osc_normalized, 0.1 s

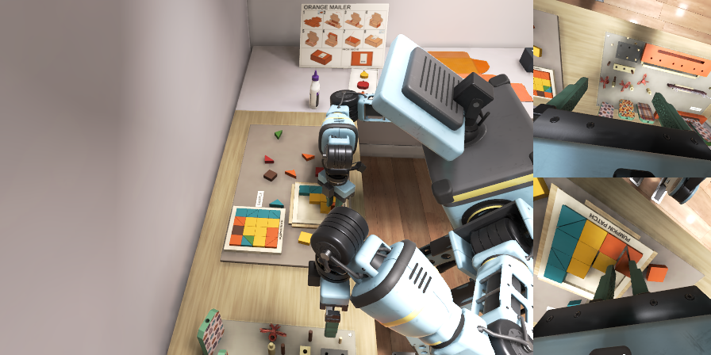R 419 -32 871, 0 1 -100, -71 71 1, 24. L 451 435 1124, 0 0 -100, 0 100 0, 110. Base. Camera 502 810 1831, 11 -70 -70, -99 -11 -4

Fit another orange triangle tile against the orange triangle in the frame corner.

[0.007, 0.004, -0.019, 0.000, 0.000, 0.000, 0.74, 0.000, 0.000, 0.000, 0.000, 0.000, 0.000, -1.00, 0.000, 0.000, 0.000]
